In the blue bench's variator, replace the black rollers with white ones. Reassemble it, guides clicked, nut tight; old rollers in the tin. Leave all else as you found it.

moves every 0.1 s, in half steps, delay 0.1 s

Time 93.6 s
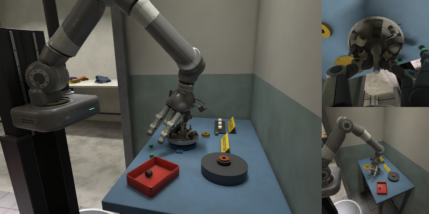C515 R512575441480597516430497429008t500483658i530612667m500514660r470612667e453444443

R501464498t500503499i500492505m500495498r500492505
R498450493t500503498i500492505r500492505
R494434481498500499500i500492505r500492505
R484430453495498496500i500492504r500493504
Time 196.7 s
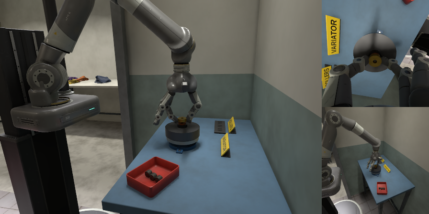C515 R518562435500600500400500502027t500473675i530597676m500523677r470594676e440436452

R500496500500494500500t500499500i500501500m500501500
R500498500500486500500t500497500i500501500m500502500
R498500499500452500500m500502499
R498500499500414500500
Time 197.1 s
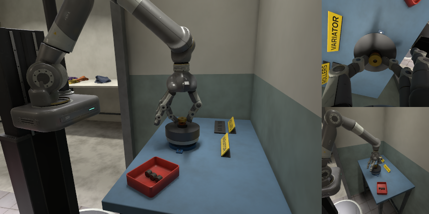C515 R518562435500600500403500475032t500470676i530598676m500525678r470594676e439435451

R501500498500398500500i500505497m500503500r500506497
R501500498500396500500i500514492r500515492
R501500498500396500500
R500500500500394500500i500514491r500516491
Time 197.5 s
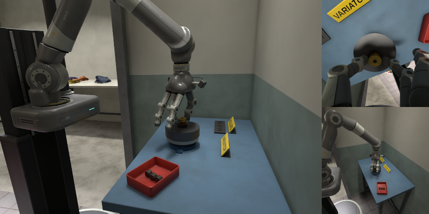C515 R518562434500600500443500418035t500469676i530609670m500528678r470606670e439435446

R500500500500396500500i500511492m500501500r500513492
R500500500502396501500t500499500i500510492r500512491
R501500498502396501500i500508493m500501500r500508493
R503500499500396500500i500506495
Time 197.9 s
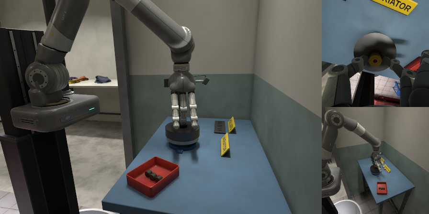C515 R518562434500600500530500405037t500469676i530621660m500529678r470618662e439435440

R502500501500396500500i500504496
R499500502500396500500r500508493
R500500500500396500500
R500498500500396500500i500505496r500505496
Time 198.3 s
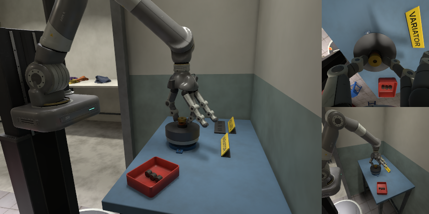C515 R519562435500600500590500456037t500469676i530620662m500529678r470624657e439435436

R499500502500396500500i500505496r500502498
R499500502500396500500
R500500500499396502500
R500500500499396502500
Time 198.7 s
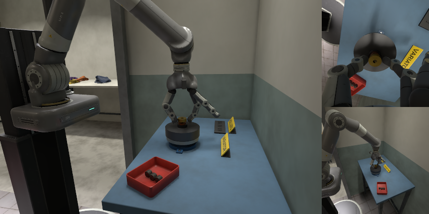C515 R519562435500600499597500525037t500469676i530624657m500529678r470625657e438435431

R499500502502396501500
R499500502502396501500e500504468
R498500499500396500500
R500500500500398500500
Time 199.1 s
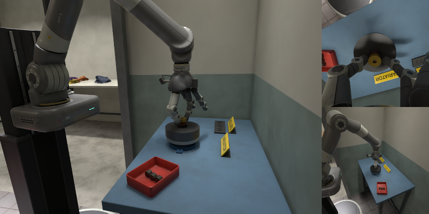C515 R519562435500600500549500587037t500469676i530625657m500529678r470625657e438436425

R499500502500396500500
R498500499500396500500
R498500499500396500500
R498500499500396500500
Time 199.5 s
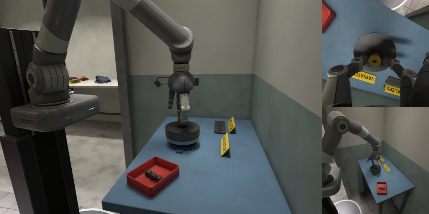C515 R518562435500600500471500596037t500469676i530625657m500529678r470625657e438437419

R498500499500398500500
R501500498500396500500
R501500498500416500500
R500500500500460500500
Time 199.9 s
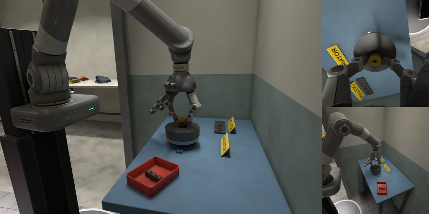C515 R518562435500600500412500548037t500469676i530625657m500529678r470625657e438439413

R499500502500490500500
hold
hold
hold
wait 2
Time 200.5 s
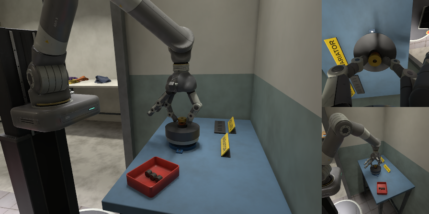C515 R518562435500600500412500547037t500469676i530625657m500529678r470625657e438439413

hold
R498500499500504500500t500504500m500496500
R498500499500506500500
R500500500500506500500t500504500m500496500
R500500500500514500500t500499500m500496500
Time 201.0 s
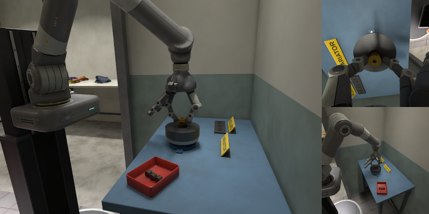C515 R518562435500600500413500550031t500471676i530625657m500525678r470625657e438439414

R500500500500548500500t500500501m500499500
R499500502500586500500t500505499i500499501m500493498r500498502
R501500503500602500500t500513496i500496504m500483494r500493506
R502500501500604500500t500520493i500492507m500473489
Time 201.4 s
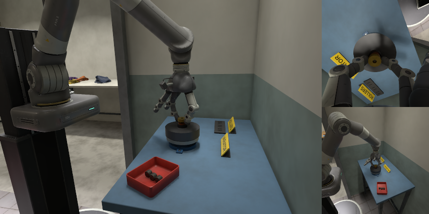C515 R518562435500600500453500588028t500471676i530624658m500523677r470623658e438438418

R500500500500604500500i500492507m500474489r500493506
R500500500500604500500t500520493i500492507m500473489r500492506
R500498500500604500500i500491506r500492506
R500498500500604500500i500492505r500492506
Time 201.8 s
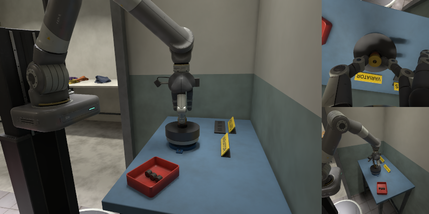C515 R518562435500600500531500595026t500473676i530613667m500522677r470613666e438436424

R500498500500604500500r500492505
R500498500500604500500
R500500500500604500500
R501498498500604500500i500505497r500495502
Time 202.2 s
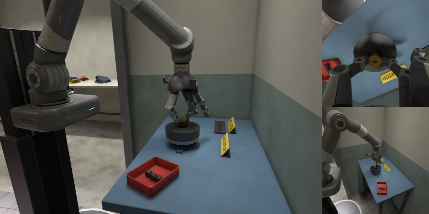C515 R519563435500600500590500543026t500473675i530603674m500522677r470605671e439435429

R501498498500604500500r500494503
R501500498500604500500
R499498497500604500500r500494503
R498498499500604500500
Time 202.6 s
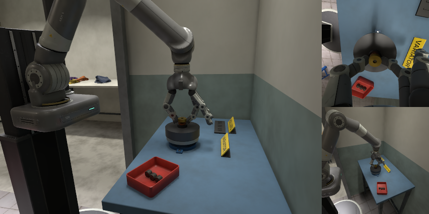C515 R519562435500600500594500465026t500473676i530608671m500522677r470599674e439435435

R498500499499606502500
R499500497499604502500r500497501
R498498499500604500500
R498498499498604499500
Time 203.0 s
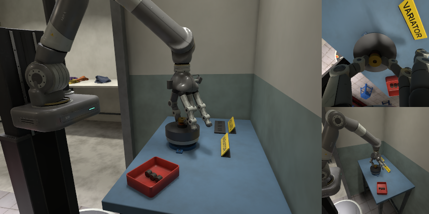C515 R518563435500600500539500408026t500473676i530608670m500522677r470595676e439435440

R498500499500604500500e499500515
R498500499500604500500
R498498499500604500500
R498498499500604500500
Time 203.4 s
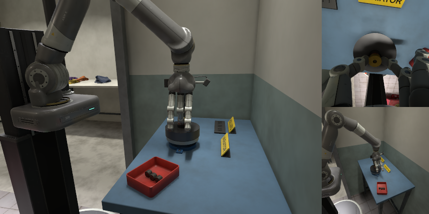C515 R518563435500600500451500413026t500473676i530608670m500522677r470594676e439435444

R498500499500604500500
R498500499500604500500
R498498499500604500500
R498498499500606500500
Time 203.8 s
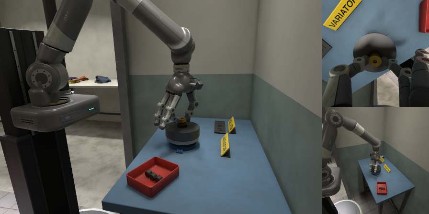C515 R518563435500600500403500475026t500473676i530608670m500522677r470594676e440435449

R498498499498584499500
R498498499498542499500
hold
hold
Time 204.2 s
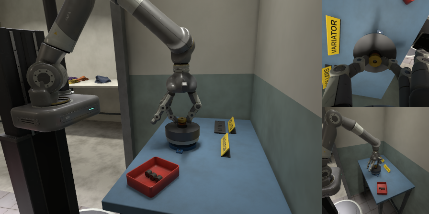C515 R518563435500600500400500504026t500473676i530608670m500522677r470594676e440436453

R498498499500496500500t500515495m500478491
R498498499500492500500t500506498m500491497
R498498499500490500500t500499500m500501500
R498498499500484500500t500498500m500502500
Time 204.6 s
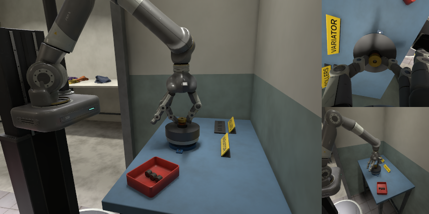C515 R518563435500600500400500500028t500472676i530608670m500523677r470594676e440436452

R498500499500450500500t500497500m500503500
R500500500500414500500m500503500
R501500498502398501500
R501500498502396501500t500499500
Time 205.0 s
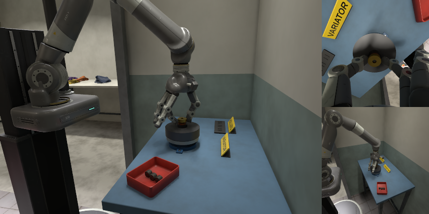C515 R518563434500600500421500439035t500469676i530608670m500526678r470594676e440435448

R501500498500396500500
R500498500500396500500i500501499m500501500r500502499
R500500500500396500500i500508494m500502500r500515492
R502500501502394501500i500511492r500517491
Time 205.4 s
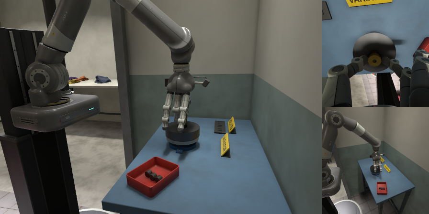C515 R518563434500600499480499402036t500468676i530607671m500527678r470598675e439435443

R500500500502396501500r500517490
R500500500500396500500i500507495r500514490
R500500500500396500500i500505496r500512491
R502500501502396501500i500505495r500510492
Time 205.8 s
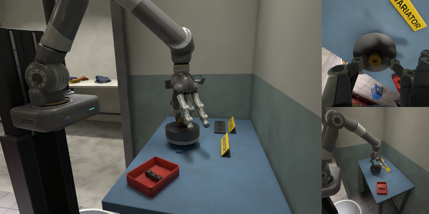C515 R518563434500600499557500418037t500468676i530618663m500529678r470618662e439435438

R502500501502396501500i500506495m500501500
R500500500500396500500i500505496r500503497
R500498500500396500500r500502498
R500500500500396500500i500503497
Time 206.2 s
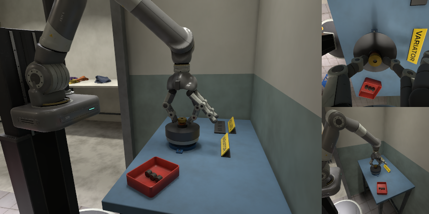C515 R518562435500600500599500485038t500468676i530623659m500529678r470624657e439435433

R500500500500396500500
R499500502500396500500i500501499e499504470
R499500502502396501500
R500500500502396501500
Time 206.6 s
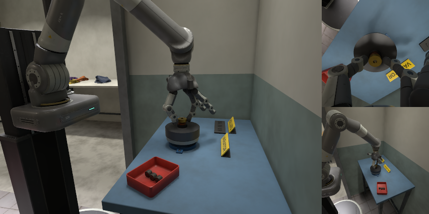C515 R518563435500600500579500561038t500468676i530625657m500529678r470624657e438436427

R500500500500396500500
R497500501500396500500
R497500501500398500500
R498500499500398500500
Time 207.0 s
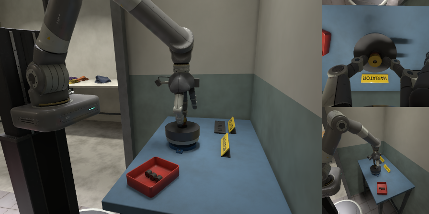C515 R518563435500600500501500600038t500468676i530625657m500529678r470624657e438437422

R498500499500396500500
R500500500500396500500
R500500500500396500500
R498500499500396500500
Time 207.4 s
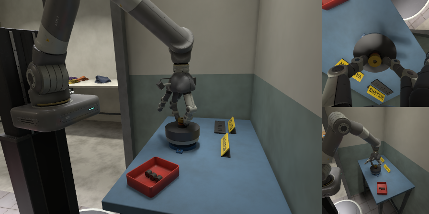C515 R518562435500600500436500577038t500468676i530625657m500529678r470624657e438439416

R498500499500416500500
R501500498500458500500
hold
hold
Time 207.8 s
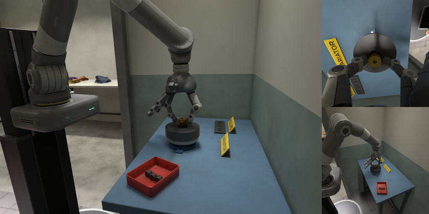C515 R518563435500600500411500547038t500468676i530625657m500529678r470624657e438440413

hold
R500500500500504500500t500505500m500496500
R500500500500506500500
R500498500500506500500t500505500m500496500
R498498499500514500500t500501500m500496500
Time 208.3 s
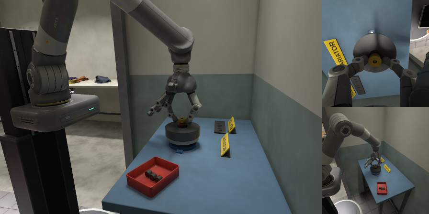C515 R518563435500600500413500549032t500471676i530625657m500526678r470624657e438440413

R498500499500550500500t500499500m500496501
R499500502500586500500t500501499m500499500
R501500503500602500500t500508498i500498502m500492497r500498502
R502500501500604500500t500516495i500493506m500482492r500496504
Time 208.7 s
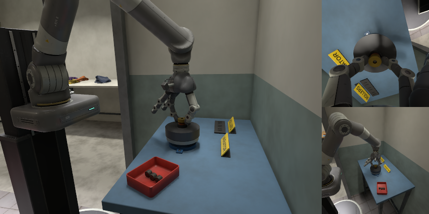C515 R518563435500600500444500583031t500470676i530625657m500524678r470624657e438438418

R500500500500604500500t500522492m500472488r500493506
R500498500500604500500i500493506r500492506
R502498501500604500500t500520493i500492506r500492506
R502498501500604500500i500492506r500492506
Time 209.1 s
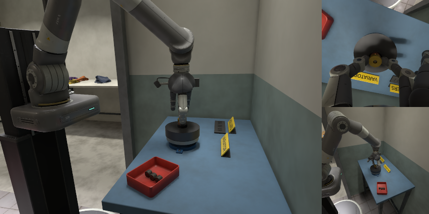C515 R518563435500600500522500598027t500473675i530618663m500523677r470617663e438437424

R502498501500604500500i500492506r500492505
R502498501500604500500i500492505r500492505
R500498500498604499500r500492505
R501498498498604499500i500497502r500492505
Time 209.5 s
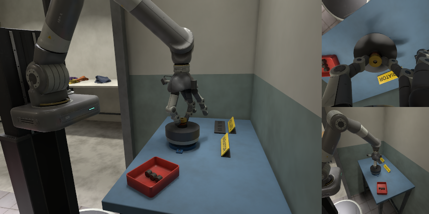C515 R518563435500600500585500552027t500474676i530607670m500523677r470608669e439436429

R501498498500604500500i500496502r500492505
R501498498500604500500i500496502r500491504
R501498498500604500500i500497501
R501498498500604500500i500497502r500495502
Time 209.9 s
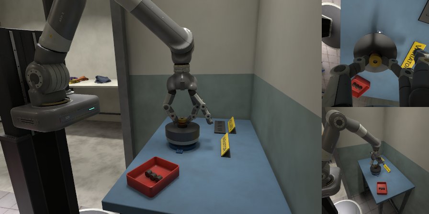C515 R519563435500600500594500465027t500474676i530602673m500523677r470596675e439435435

R499498497500604500500i500496502
R499498497500604500500
R499498497500604500500i500498501
R499498497500606500500i500498500
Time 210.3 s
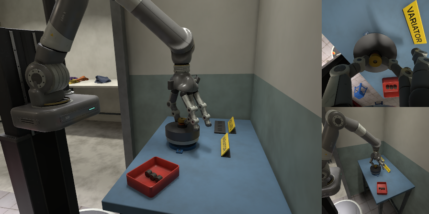C515 R519563435500600500548500412027t500474676i530598675m500523677r470595676e439435440

R499498497500606500500
R496498499500604500500
R496498499499604502500i500498501
R496498499499604502500e501502517
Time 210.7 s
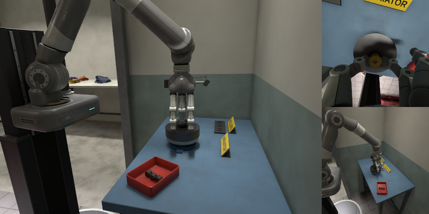C515 R518563435500600500460500408027t500473676i530596675m500523677r470594676e440435445

R496498499498604499500
R496498501498604499500
R497498501500604500500
R497498501500604500500
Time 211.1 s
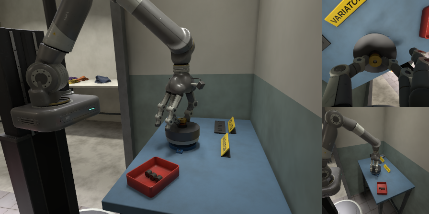C515 R518563435500600500410500456026t500473676i530595676m500523677r470594676e440435450

R497498501500584500500
R497498501500542500500
hold
R497498501500500500500
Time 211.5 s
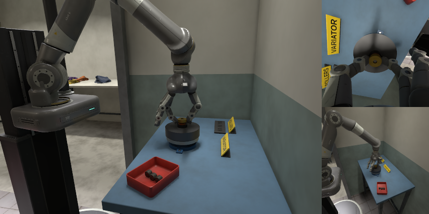C515 R518563435500600500400500504026t500473676i530595676m500523677r470594676e440436453

hold
Rt500511497m500484495
R497498501500494500500t500501500m500498500
R497498501500492500500t500499500m500501500
R497500501500492500500t500498500m500502500
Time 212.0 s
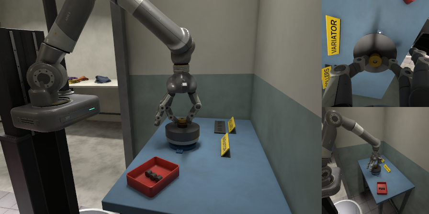C515 R518563435500600500400500502029t500472676i530595676m500524678r470594676e440436452

R498500499500472500500t500497499m500503499
R500500500500432500500
R501500498500404500500m500502500
R501500498500396500500i500507497m500502500r500507497
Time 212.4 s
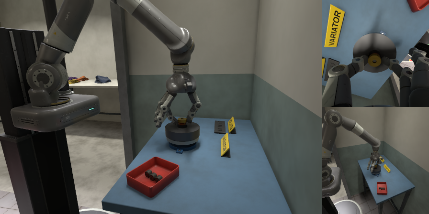C515 R518563435500600500406500466034t500469676i530595676m500526677r470594676e439435449

R501500498500396500500i500517491r500516491
R501498498500396500500i500517490r500517491
R500498500499396502500i500516489m500501501r500516490
R500500500501398503500i500514490m500501501r500514490
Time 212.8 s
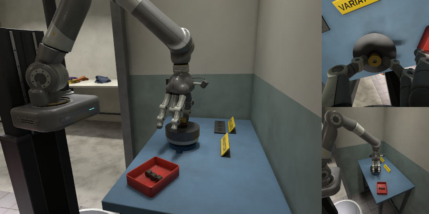C515 R518563434500600499469499405036t500469675i530612667m500528677r470612667e439435444

R500502500502398501500i500512491r500512491
R503500499500398500500r500509493
R500498500500398500500i500503497r500505496
R499500502502398501500
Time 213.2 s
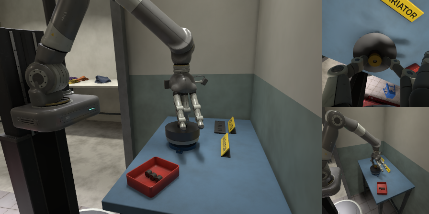C515 R518563435500600499546499411037t500469675i530624658m500529678r470624658e439435439

R500500500502398501500i500501499
R502500501500398500500i500504496
R502500501500398500500
R500500500500398500500i500504496
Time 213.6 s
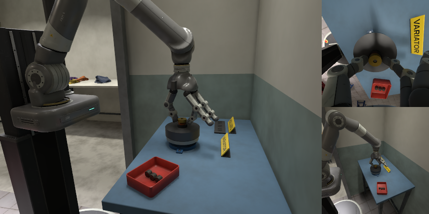C515 R519563435500600500592500461037t500469675i530622659m500529678r470624657e439435434

R500500500500398500500
R499500502500398500500
R499500502502398501500e500504468
R500500500502398501500
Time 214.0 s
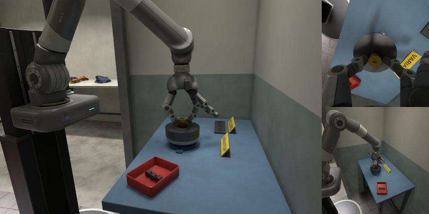C515 R519563435500600500588500547037t500469675i530622659m500529678r470624657e439436429

R501500498500396500500
R497500501500396500500
R497500501500398500500
R498500499500398500500
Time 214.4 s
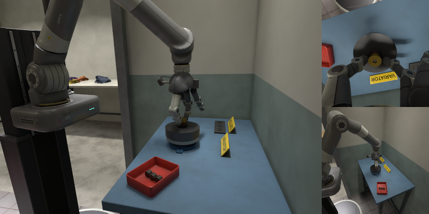C515 R518563435500600500536500593037t500469675i530622659m500529678r470624657e438437423

R498500499500398500500
R499500502500398500500
R500500500500408500500
R500500500500446500500
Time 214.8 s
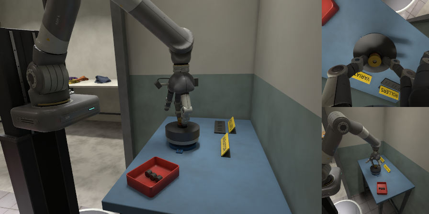C515 R518563435500600500460500592037t500469675i530622659m500529678r470624657e438438417

hold
hold
hold
Rt500504501i500503497m500495500
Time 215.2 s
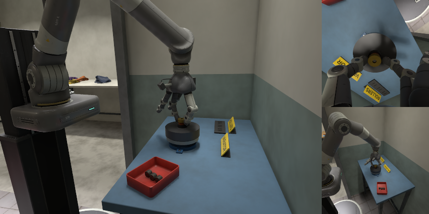C515 R518563435500600500447500585037t500469675i530622659m500529678r470624657e438438417

hold
Rt500501500m500495500
Rt500501499i500503497m500498499
Rt500516494i500501499m500477491r500498502
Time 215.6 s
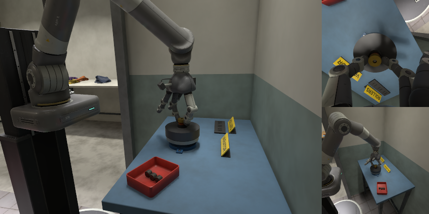C515 R518563435500600500447500585032t500470676i530621660m500525678r470624657e438438417

Rt500530488i500498502m500459479r500494505
R500498500500510500500t500538482i500494505m500449469r500491508
R500498500500548500500i500492506m500450469r500491507
R500498500500586500500i500492506r500492506
R500498500500604500500t500535484i500494505m500451471r500492506
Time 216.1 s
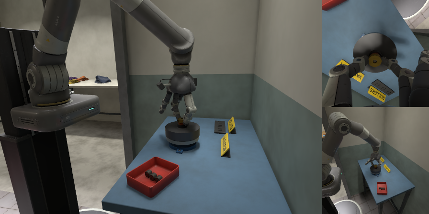C515 R519563435500600500470500595026t500473675i530614666m500522677r470615665e439438420

R497498501500606500500t500534484i500494504m500452472r500492505
R497498501500606500500t500533485i500496502m500453473r500493505
R497498501500606500500
R497496501497606501500m500454473r500496502
